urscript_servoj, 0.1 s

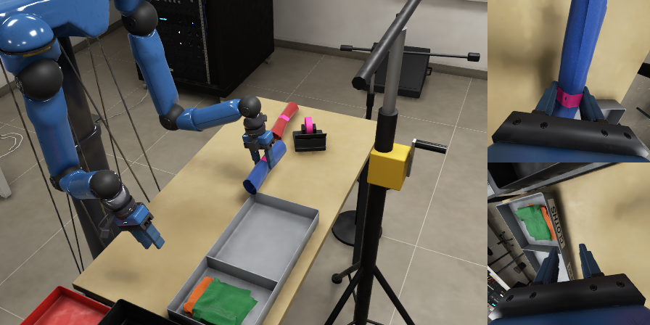R joints 20 -15 136 15 -100 -105, 393 -269 160, 42 12 -90, -91 1 -42, 40. L joints 4 4 111 1 -103 -95, 491 242 107, 20 0 -98, 98 -1 20, 43. Torso joints 782. Base. Camera 1119 -993 1165, -40 69 -60, 89 46 -6
servoj([0.3494, -0.2566, 2.3801, 0.2599, -1.7435, -1.8402]) # right
rq_move(146) # right
servoj([0.0725, 0.0684, 1.9336, 0.0176, -1.7962, -1.6520]) # left
rq_move(139) # left
set_torso([0.782])
set_base([0.000, 0.000, 0.0000])

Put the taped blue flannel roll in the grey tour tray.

servoj([0.3509, -0.2568, 2.3796, 0.2610, -1.7432, -1.8415]) # right
servoj([-0.0161, 0.1250, 1.8784, 0.0013, -1.7958, -1.5694]) # left
rq_move(163) # left
set_base([0.000, 0.000, 0.0001])
